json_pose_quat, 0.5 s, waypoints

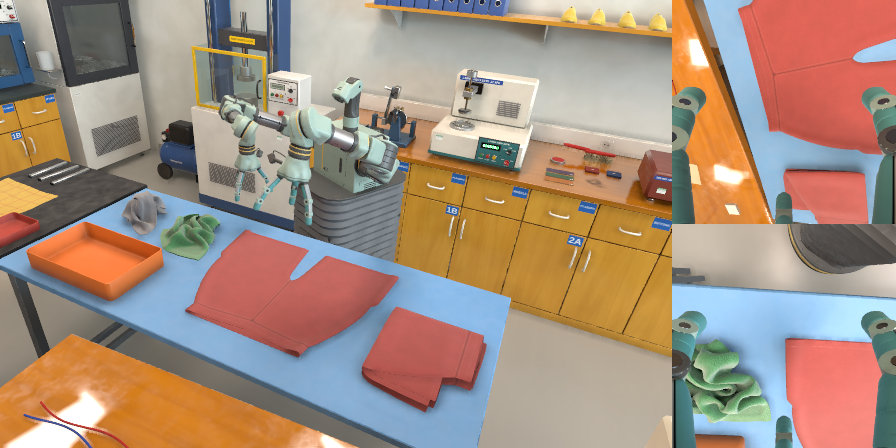R 446 -83 163, 0 0 -100, 0 100 0, 142, tips 0 -82 147, 71 41 147, -71 41 147. L 593 405 340, 26 0 -97, -70 -69 -19, 142, tips 0 82 147, 71 -41 147, -71 -41 147. Base. Camera 1208 1353 940, -56 -67 -50, -78 62 5
{"right": {"position": [0.446, -0.083, 0.163], "rotation": [0.002, 0.000, -1.000, 0.001], "gripper": 0.142, "thumb": [0.000, -0.082, 0.147], "index": [0.071, 0.041, 0.147], "middle": [-0.071, 0.041, 0.147]}, "left": {"position": [0.593, 0.405, 0.340], "rotation": [0.052, -0.912, 0.389, -0.120], "gripper": 0.142, "thumb": [0.000, 0.082, 0.147], "index": [0.071, -0.041, 0.147], "middle": [-0.071, -0.041, 0.147]}, "base": [0.000, 0.000, 0.000]}

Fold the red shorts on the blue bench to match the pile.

{"right": {"position": [0.446, -0.084, 0.163]}, "left": {"position": [0.593, 0.403, 0.341], "rotation": [0.052, -0.912, 0.389, -0.121]}, "base": [0.066, -0.036, -0.072]}
